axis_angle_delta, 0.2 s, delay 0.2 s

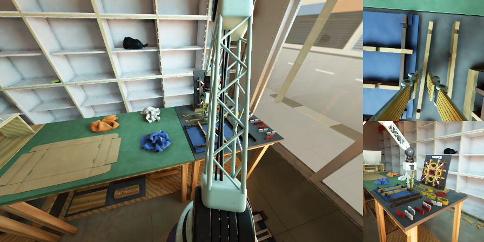R 450 -624 45, 0 0 -100, 79 -61 0, 24. Base. Camera 37 145 651, 52 -60 -61, -75 -66 0

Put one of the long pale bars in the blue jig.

position: 0.0 0.0 -1.4; rotation: -0.88 -0.45 -0.14 0.1
